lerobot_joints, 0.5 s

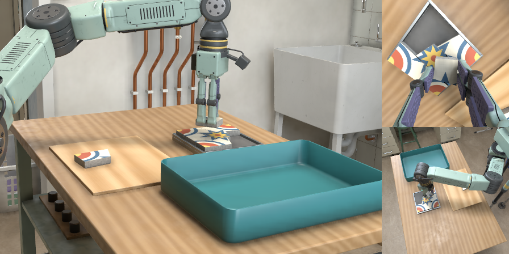R joints -53 115 86 80 65 98 20, 773 86 86, -1 0 -100, -77 -64 0, 42. Torso joints 547. Base. Camera 89 -1000 409, 48 83 -27, 87 -50 3
{"j1.pos": -52.5, "j2.pos": 115.3, "j3.pos": 86.4, "j4.pos": 80.1, "j5.pos": 65.4, "j6.pos": 97.8, "j7.pos": 20.5, "grip.pos": 35, "t1.pos": 546.7, "forward.pos": 0.0, "left.pos": 0.0, "turn_left.pos": 0.0}

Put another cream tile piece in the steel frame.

{"j1.pos": -40.7, "j2.pos": 112.6, "j3.pos": 93.3, "j4.pos": 61.8, "j5.pos": 68.5, "j6.pos": 97.6, "j7.pos": -17.1, "grip.pos": 27, "t1.pos": 547.6, "forward.pos": -0.2, "left.pos": -0.1, "turn_left.pos": 0.0}
